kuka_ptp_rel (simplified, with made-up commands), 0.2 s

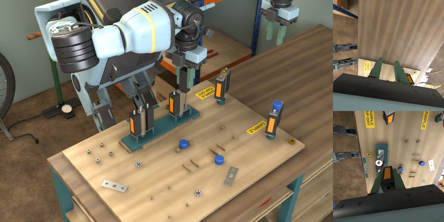R joints 141 24 -92 111 111 -90 -18, 410 -54 1029, 1 -1 -100, 96 26 1, 25. L joints 154 60 -106 114 112 -97 -36, 436 299 1059, 0 0 -100, 100 1 0, 32. Torso joints 381. Base. Camera 1187 -723 1762, -61 47 -64, 61 79 0

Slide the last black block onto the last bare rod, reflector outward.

R: PTP_REL {A1 1.59, A2 -4.73, A3 0.73, A4 -0.43, A5 1.98, A6 1.01, A7 12.66}
R: GRIP(0.0)
